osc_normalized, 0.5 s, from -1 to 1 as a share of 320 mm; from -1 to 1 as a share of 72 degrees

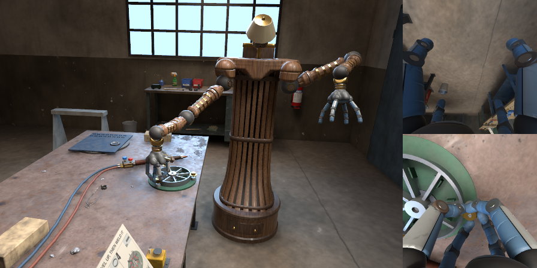R 822 -541 811, 0 1 -100, 37 -93 -1, 18, tips 0 -19 178, 12 -13 172, 18 19 176, -18 21 176. L 550 480 1163, 32 4 -95, -75 61 -23, 195, tips 0 110 179, 110 0 179, 0 -110 179, -110 0 179. Base. Camera 2240 -68 1571, -94 -15 -31, -16 99 3

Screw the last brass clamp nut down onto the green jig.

[0.000, 0.000, 0.000, 0.000, 0.000, 0.000, 0.50, 0.000, -0.126, 0.058, 0.151, -0.001, 0.076, 0.013, 0.155, 0.083, -0.156, -0.002, 0.082, 0.000, 0.000, 0.000, 0.000, 0.000, 0.000, -1.00, 0.000, 0.000, 0.000, 0.000, 0.000, 0.000, 0.000, 0.000, 0.000, 0.000, 0.000, 0.000, 0.001, 0.000, -0.001]
